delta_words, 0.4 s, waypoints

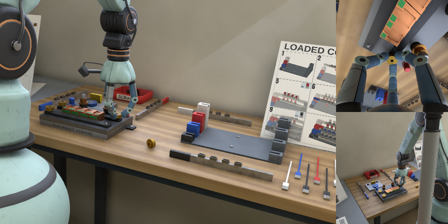R -118 330 979, 1 100 1, 34 -1 94, 18, tips 0 -16 146, 15 6 146, -15 12 146. Base. Camera 381, 2 31 95, 100 -7 0

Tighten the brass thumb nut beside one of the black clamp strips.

R right 1 up 1 near 1 cw 52 close 15t500515492i478494488m518482487 B500500500
